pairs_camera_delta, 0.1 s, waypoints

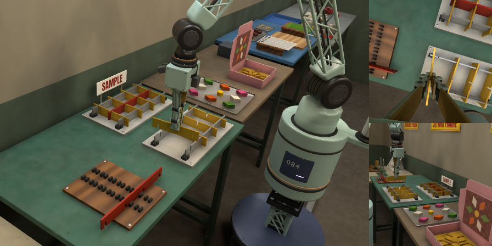R -30 2 1304, -12 85 51, 38 -44 81, 5. Base. Camera 1635, 12 -85 -52

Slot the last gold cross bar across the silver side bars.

position x=+1 y=+9 z=+18 rotation rx=-0.2 ry=+7.2 rz=+4.2 grip=-5 | base forward=+0 left=+0 turn_left=+0.0
